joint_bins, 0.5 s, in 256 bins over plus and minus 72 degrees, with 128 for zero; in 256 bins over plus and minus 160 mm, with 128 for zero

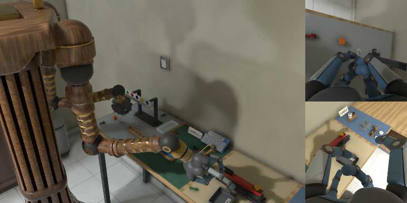R joints -79 18 129 126 0 -68 117, 518 -595 176, 58 -47 -67, -81 -25 -53, 0, tips 0 -30 166, 87 0 179, 0 -26 113, -88 0 179. L joints -67 -22 44 120 -18 -101 -94, 495 322 62, 27 46 -84, 35 77 54, 0, tips 0 -19 149, 9 -1 178, 0 24 110, -9 0 178. Torso joints 510. Base. Camera -164 -1242 1059, 43 76 -48, 86 -50 -2

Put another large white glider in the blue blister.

128 128 128 128 128 128 128 1 128 128 128 128 128 128 128 128 128 128 128 128 115 146 133 129 127 115 102 1 128 128 128 128 128 128 128 128 128 128 128 128 128 128 128 128
